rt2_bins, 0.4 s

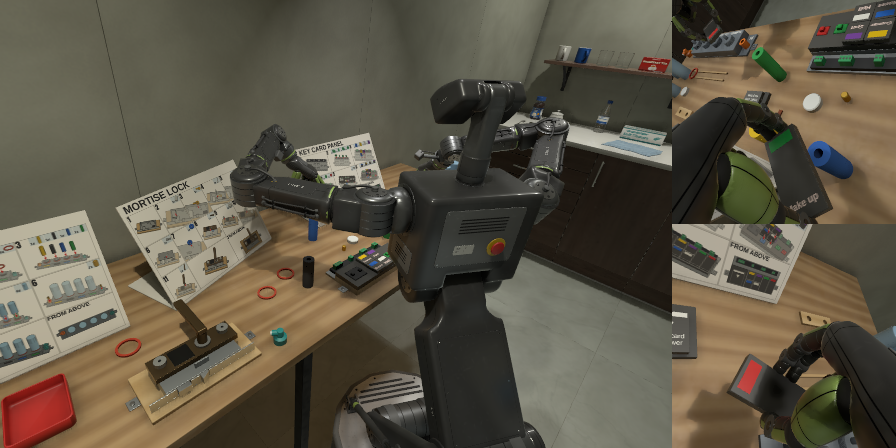R 459 -139 163, -1 0 -100, 100 0 -1, 36, tips 16 23 124, 23 74 125, 6 74 125, -10 43 56, -22 41 51. L 461 298 163, -1 0 -100, 18 98 0, 84, tips 15 2 125, 24 -97 125, 6 -97 125, -10 -42 56, -22 -41 51. Base. Camera -642 505 703, 83 -24 -50, -24 -97 7

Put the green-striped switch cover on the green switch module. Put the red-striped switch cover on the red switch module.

0 128 128 128 128 128 128 198 128 128 128 128 128 128 128 128 128 128 128 128 128 128 128 128 128 128 128 128 128 72 128 128 128 128 128 128 128 128 128 128 128 128 128 128 128 98 116 148
